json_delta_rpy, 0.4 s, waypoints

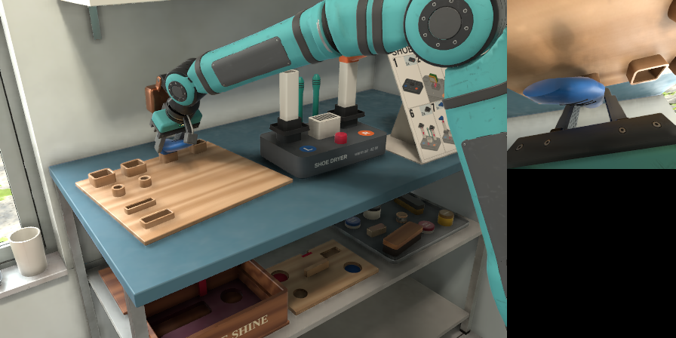R 926 187 54, 59 1 -81, -2 100 0, 42. Camera -53 698 471, 71 -57 -41, -64 -77 -3

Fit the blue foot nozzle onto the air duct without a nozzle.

{"arm": {"position": {"x": -6.6, "y": -6.3, "z": 53.5}, "rotation": {"roll": 0.4, "pitch": 0.5, "yaw": -0.4}, "grip": 0.29}}
